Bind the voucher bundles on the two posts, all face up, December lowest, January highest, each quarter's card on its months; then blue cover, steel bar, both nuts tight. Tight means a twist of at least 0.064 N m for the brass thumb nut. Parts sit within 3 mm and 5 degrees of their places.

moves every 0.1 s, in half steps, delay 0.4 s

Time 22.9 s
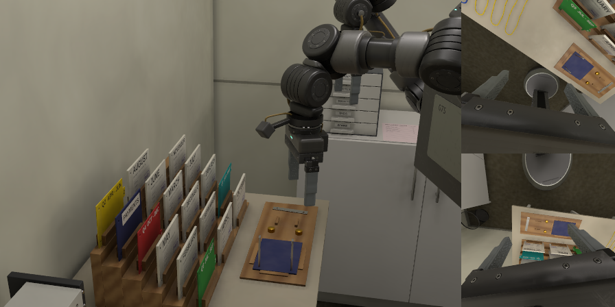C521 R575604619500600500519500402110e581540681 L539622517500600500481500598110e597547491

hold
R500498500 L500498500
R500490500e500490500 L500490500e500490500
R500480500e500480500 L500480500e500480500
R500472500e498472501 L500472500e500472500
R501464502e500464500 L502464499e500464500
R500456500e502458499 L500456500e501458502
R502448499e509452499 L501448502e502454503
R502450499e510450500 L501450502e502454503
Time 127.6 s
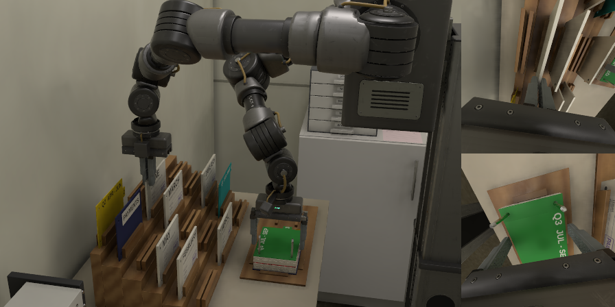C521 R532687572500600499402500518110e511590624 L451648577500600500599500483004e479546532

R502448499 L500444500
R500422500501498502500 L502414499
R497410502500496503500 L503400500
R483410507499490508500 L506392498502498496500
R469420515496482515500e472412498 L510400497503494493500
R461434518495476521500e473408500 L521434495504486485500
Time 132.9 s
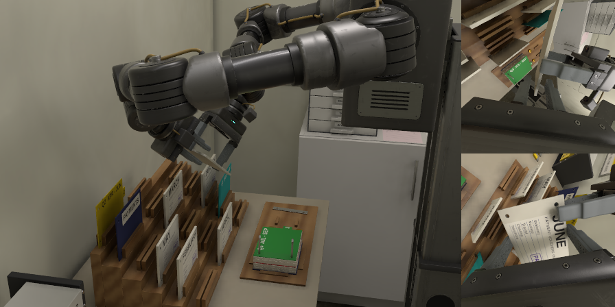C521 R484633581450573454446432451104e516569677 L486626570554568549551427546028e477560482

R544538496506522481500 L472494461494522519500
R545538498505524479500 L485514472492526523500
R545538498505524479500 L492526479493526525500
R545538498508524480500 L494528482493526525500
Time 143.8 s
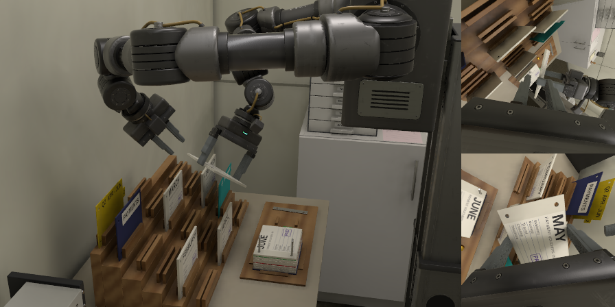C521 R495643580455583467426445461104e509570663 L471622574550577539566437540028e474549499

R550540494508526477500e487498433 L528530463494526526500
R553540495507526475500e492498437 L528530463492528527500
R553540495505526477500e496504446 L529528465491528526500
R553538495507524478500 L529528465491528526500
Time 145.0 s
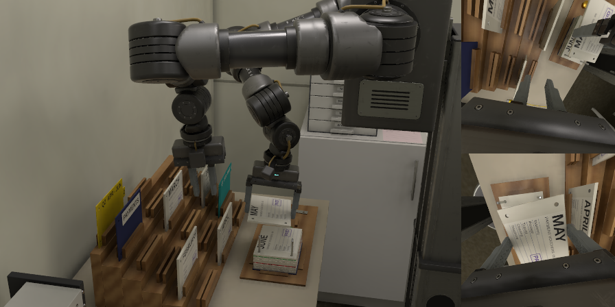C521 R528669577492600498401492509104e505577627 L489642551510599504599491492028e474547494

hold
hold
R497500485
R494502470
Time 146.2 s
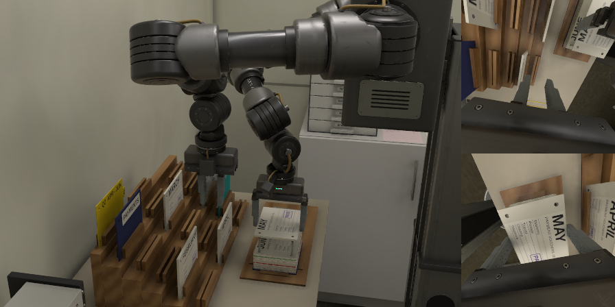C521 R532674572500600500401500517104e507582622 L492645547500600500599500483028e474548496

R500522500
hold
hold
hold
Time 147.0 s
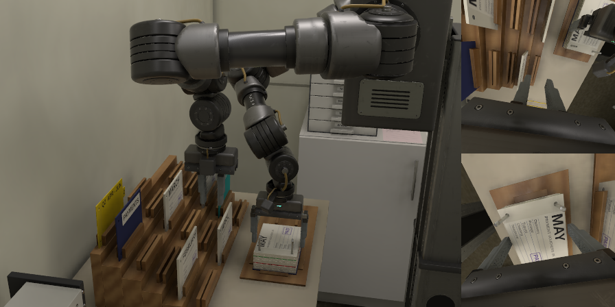C521 R532686572500600500401500517110e511589623 L492645547500600500599500483028e474548496

R493412515e469430508
R482420537500496503500e463410521
R472432561500494503500e470412548
R467446578500494503500
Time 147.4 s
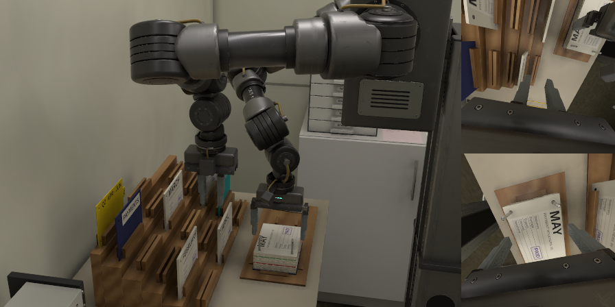C521 R532678572499600500401500517110e509586623 L492645547500600500599500483028e474548496

R466454583499494506500 L501500504
R464458587499492506500 L505506524
R465458586499492506500 L510512545
R464458587499494506500 L514518568498502501500
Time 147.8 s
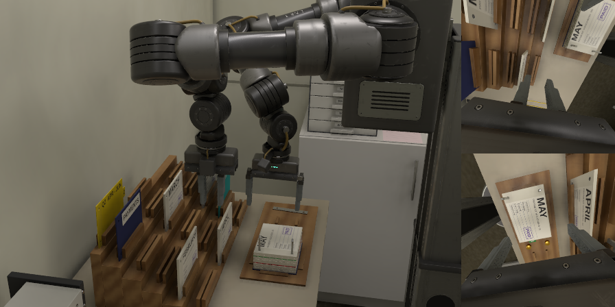C521 R528662582497600499401497515110e502570629 L492645547500600501599500483028e474548496

R463458585499494506500 L514522586
R464458584499492506500 L517524593e514520596
R464458584499492506500 L518524595e519522592
R464458584499494506500e555466605 L519526592e524526589
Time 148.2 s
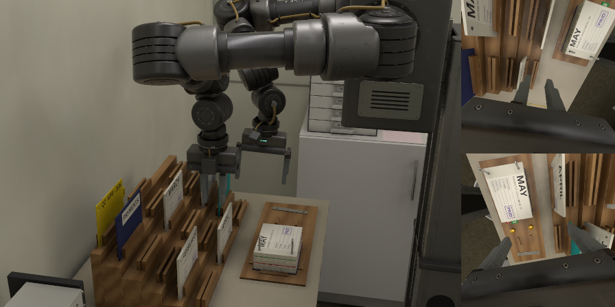C521 R520653600493600497401493509110e502559649 L493647553500600500599500483028e474549501

R466458580499494506500e561470599 L518530588e527526584
R472466564499494506500 L516544577
R479476547 L511560561
R487488524 L506560533
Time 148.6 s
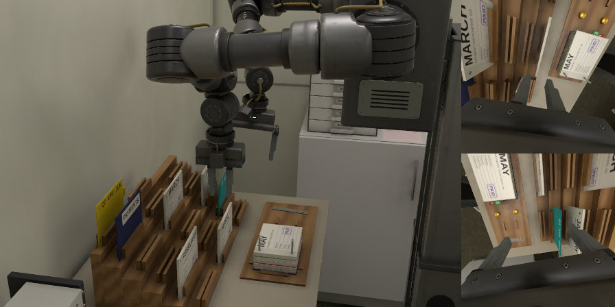C521 R512644618489599496401489504110e509549672 L497652573500600499598499482028e477554521

R495496506500500500500 L501550509
L499528498
hold
hold
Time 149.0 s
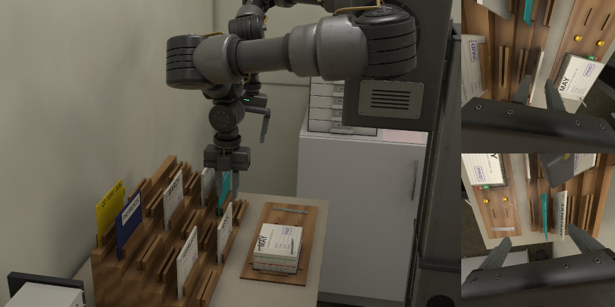C521 R506637631486599494401486501110e520543688 L500663589500600499598499482028e483562537

hold
hold
hold
L499516498
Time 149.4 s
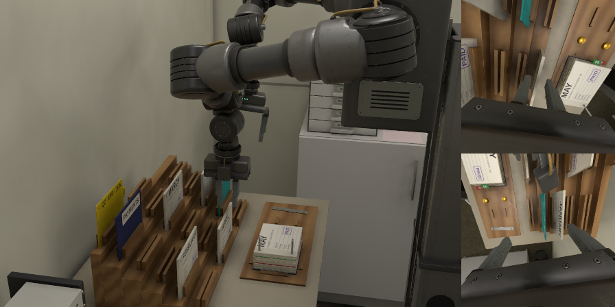C521 R506637631486599494401486501110e521543690 L499668589500600500598500482028e485567539

L499530498
L500536500
L498530501
L500518500
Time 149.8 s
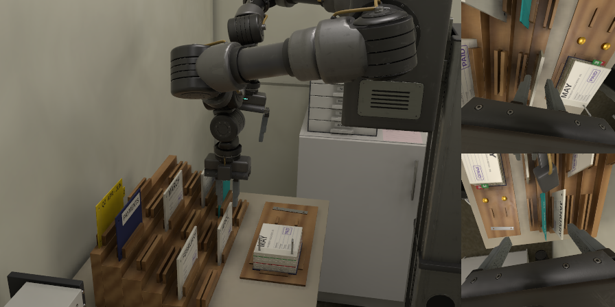C521 R506637631486599494401486501110e521543690 L499668589500600500598500482028e485567539

L499506498
hold
L500500500500498500471
L500500500
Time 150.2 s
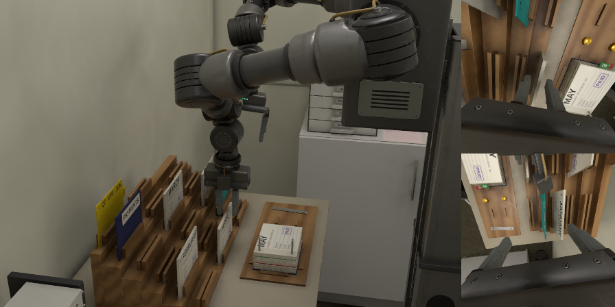C521 R506637631486599494401486501110e521543690 L499675589500600500598500482028e487572540

hold
hold
hold
hold
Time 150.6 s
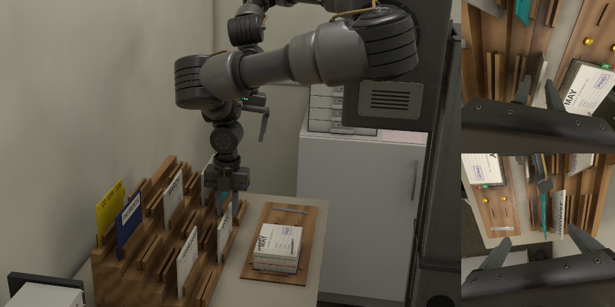C521 R506637631486599494401486501110e521543690 L499675589500600500599500483027e487573540

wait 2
R497496492499496506500 L500474500e492476499
R493492483499492508500 L500444500e485456496
R491488474497488510500 L500416500e481438494
R490486468496484512500 L500400500e481428494
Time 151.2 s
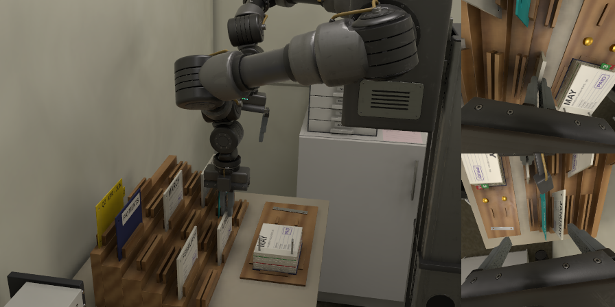C521 R506637631486599494401486501110e521543690 L499675589500600500599500483005e487573540

R489484464496482515500 L499392498500498497500
R487484460496482518500 L494396499501494494500
R487482460496480518500 L485420496502486486500
R486482463496480515500 L479448495507480478500
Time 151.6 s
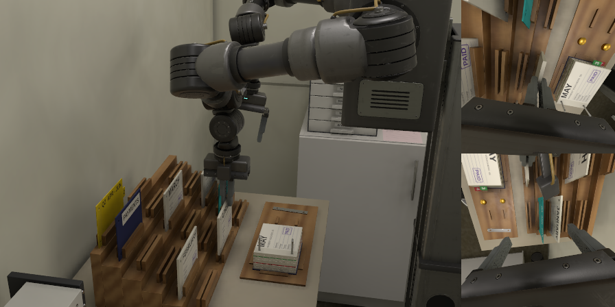C521 R505636628482598492402481496110e520543689 L499665589500600500599500483005e484565539

R485484462496482515500 L472466495509474474500
R487484460494482516500 L471478494506474474500
R487484460494482516500 L472484495506474474500
R489484464496482518500e496504491 L473482497507474475500
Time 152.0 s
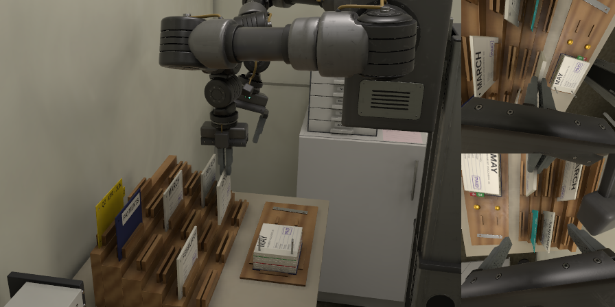C521 R502632620471595486406469483110e518543686 L498644589504600501599496488005e480551534

R491482463496480518500 L473482497507474475500
R489480461494480516500 L472482495507474475500
R488482462496482515500 L473480497507474475500
R488482462496482515500 L472480495507474475500
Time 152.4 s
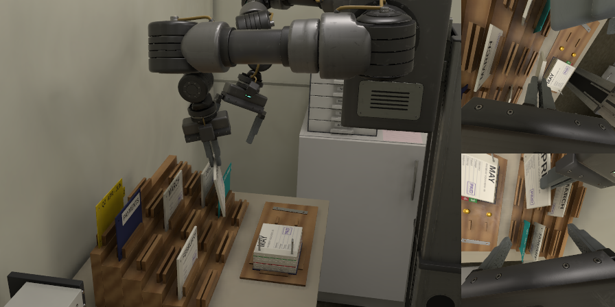C521 R499629612463590478414458472110e517545685 L492638588523597509597477506005e477552524

R489484461494482516500 L470482496507474475500
R488484462494482516500 L472482498507472475500
R484488460496480518500 L472480498507472475500
R480494455496482518500 L472480498507474475500
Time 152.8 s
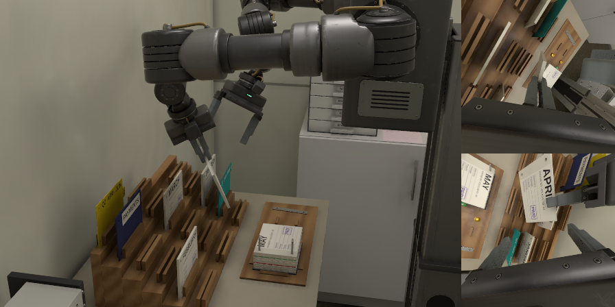C521 R497625604456585470424447462110e516547684 L486634587537591520588459523005e476554516

R475512454496486512500 L469480498509474474500
R470526458496490508500 L470480496507476475500
R475528469 L476484497505480479500
R483522483500498503500 L482488498504484485500
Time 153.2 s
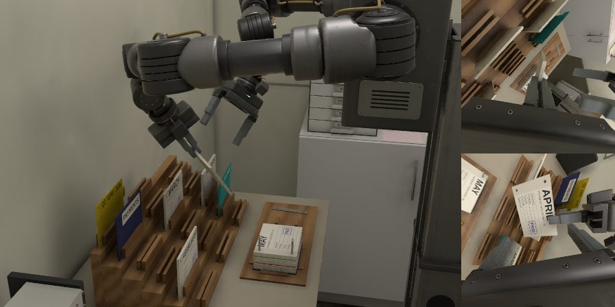C521 R494622595451578460437437454110e517552684 L480630586547582533573442537005e475557510

R491510491
hold
L501498502500500500500
hold
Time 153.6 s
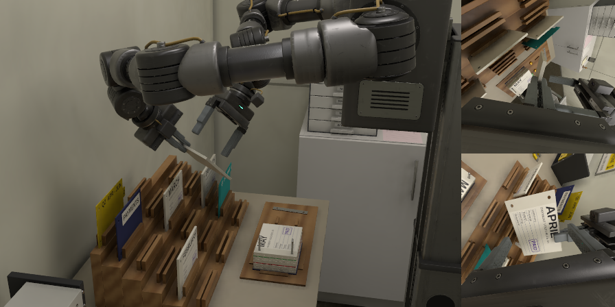C521 R488626586450574455445432451110e517563682 L474626586554571546555429545005e475560507

L500500500
R499502498
R494512492
R488522484
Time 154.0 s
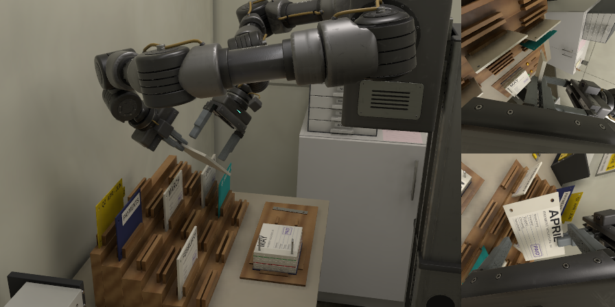C521 R487627585449573455446432451110e517565681 L472625586554568549551427546005e475560506

R488522484
R489518488500498500500
R493512493
R495508496e499502498
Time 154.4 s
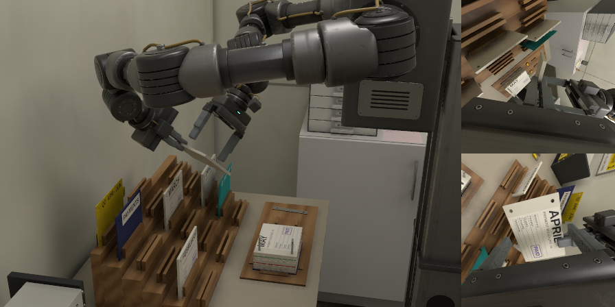C521 R487628585449573455446432451110e517566680 L472626586554568549551427546005e475560506

hold
hold
R502500499
R502500499500500500486
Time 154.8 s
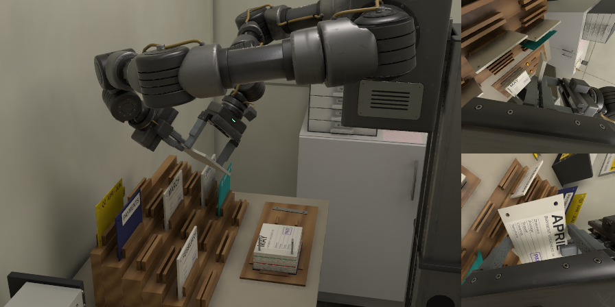C521 R484632582450573454446432450110e517570678 L472626586554568549551427546005e475560506

hold
hold
hold
hold
hold
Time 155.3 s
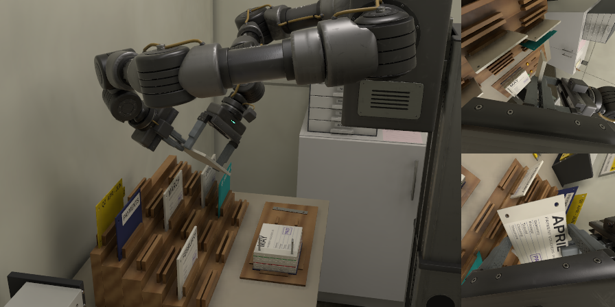C521 R484633581450573454446432450110e517570678 L472626586554568549551427546005e475560506

hold
hold
L500500500500500500523
hold
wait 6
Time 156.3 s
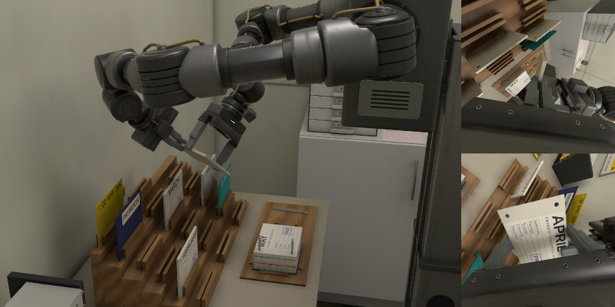C521 R484633581450573454446432450104e517570678 L472626586554568549551427546006e475560506

R504504499500504497500 L493488493
R514512500501508494500 L478472479
R527522496502514489500 L466462465499504506500
R538532495504520482500 L460466457496514512500e495434506
R543536494506522481500 L462476453494522519500e496422515
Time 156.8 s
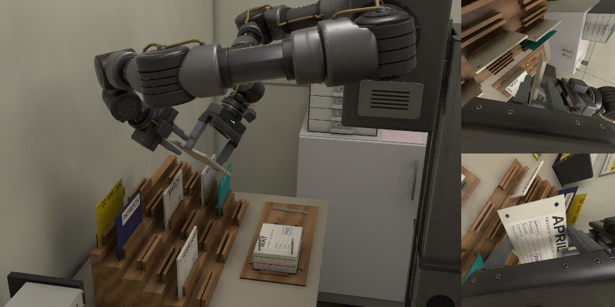C521 R484633581450573454446432450104e517570678 L472626586554568549551427546028e475560506

R544536496508522480500 L469492460493524522500e498438518
R544536496507524478500 L477504467493526525500
R545538498507524478500 L478508469492528527500
R547538496506524481500 L477506467492526527500
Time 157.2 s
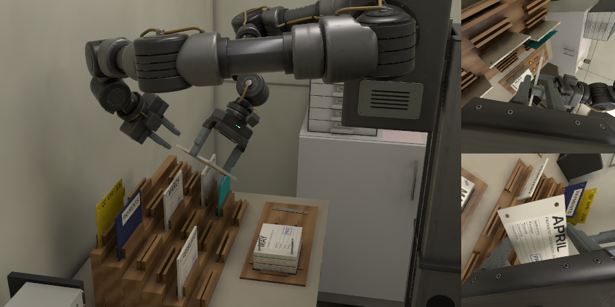C521 R489638581452578460436437455104e513570672 L466619579553571546556430544028e474551506

R548538495506524481500 L477508467491526526500
R547536494508524480500e482502429 L477506467491526526500
R545536495508524480500e481488428 L475506469491528526500
R545536495506524481500e484486433 L475506469493528525500
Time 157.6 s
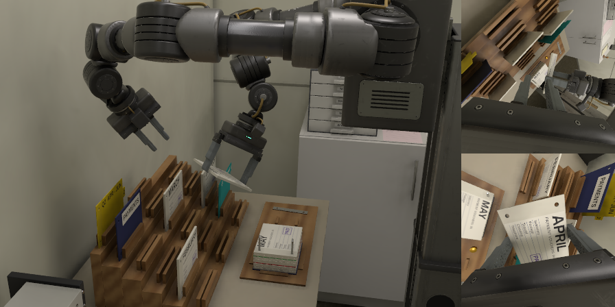C521 R499646580458586471421450465104e507570658 L460619571547582532575443535028e474541509

R548538495505524479500e489488439 L475506469494528526500
R548536495507524478500e493498449 L474504470492526527500
R547534494507522478500e501514460 L475504471491526526500
R548536495505522479500 L475504471491526526500e501488487
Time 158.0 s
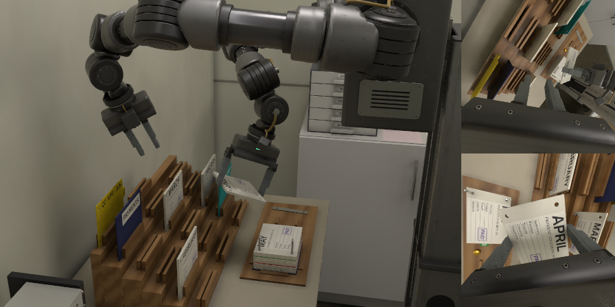C521 R508654579467593482409464478104e504570643 L455620564536592519590461521028e475534510

R548536495505524479500 L475504471494526526500e500488483
R547536494505524479500 L467516474493526525500
R546534492506522481500 L455538478493522522500
R541530495506518484500 L452552488496516515500
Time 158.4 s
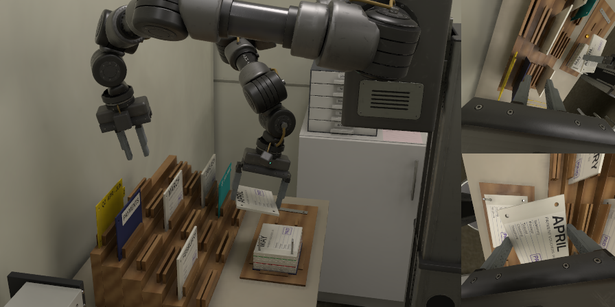C521 R519662578480598492402479494104e503570632 L449622558520598508598479504028e476529509

R530522498504514488500 L457552498
R519514499501510492500 L472538505500502503500
L491518504
hold
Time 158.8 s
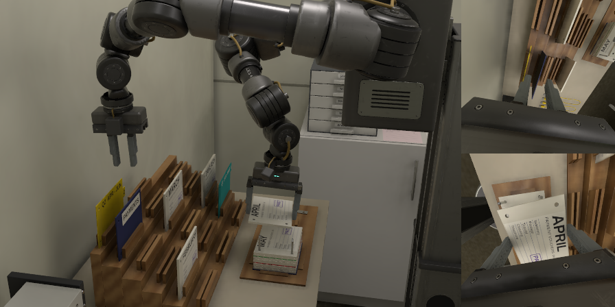C521 R529669577493600498401494510104e505578627 L442626552503600501599497486028e475529508

hold
hold
hold
R496500483 L498516501
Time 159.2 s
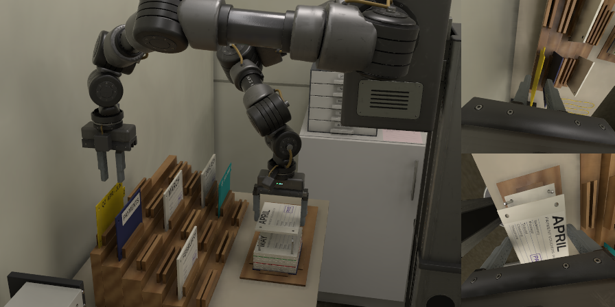C521 R533673577500600500402500518104e506581626 L436634552500600500598500482028e475536512

R494502467 L500530503e498534501
R496504473 L501536502
R497504490 L499532498
R499506498 L500518500
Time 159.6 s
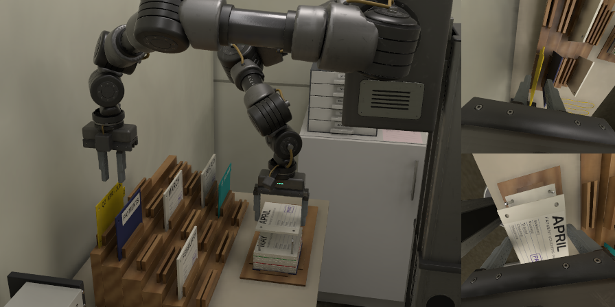C521 R533673577500600500402500518104e506581626 L436634552500600500598500482028e475536512

R502514503
R502528503
R502546503
R500550503503498500500
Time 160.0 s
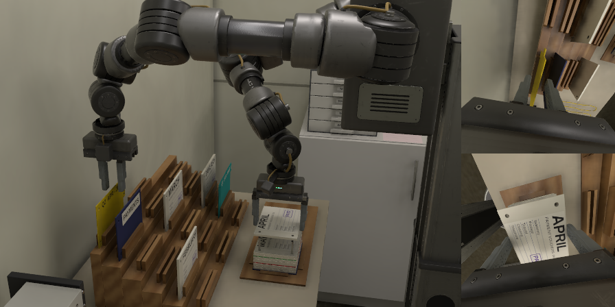C521 R532673572500600500402500518104e506582622 L436640552500600500598500483028e475542513

R499536498
R500518500
R502508499 L500500500
hold
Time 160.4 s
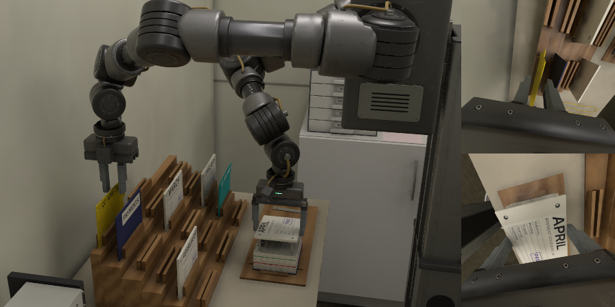C521 R532679572500600499402500518104e508586623 L436641553500600500598500483028e475543513

R502504499497500500510 L500500500500500500472
L500500500
hold
R500500500
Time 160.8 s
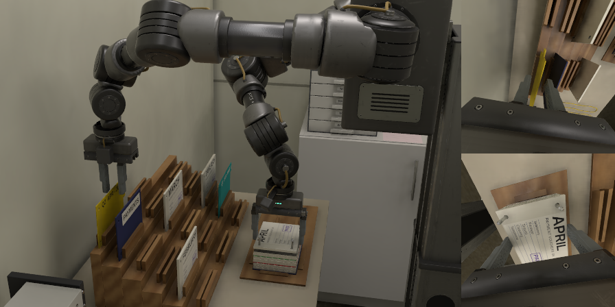C521 R532684572500600501401500517104e510589622 L436641552500600500598500483028e475543513

hold
hold
hold
R500472500 L500470500
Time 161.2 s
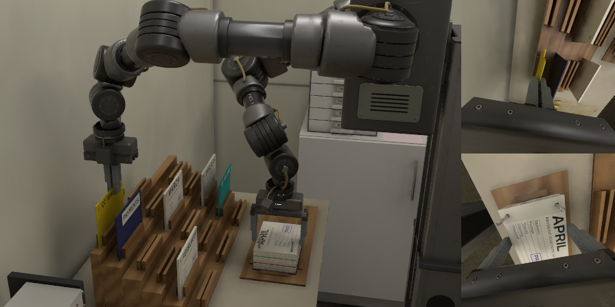C521 R532684572500600501401500517110e510589623 L436641552500600500598500483001e475543513

R500444500 L500440500
R496418501498496504500 L503410500
R487406506499492508500e465408488 L507400503499498498500
R473414514498482514500e467400492 L516412513501490492500
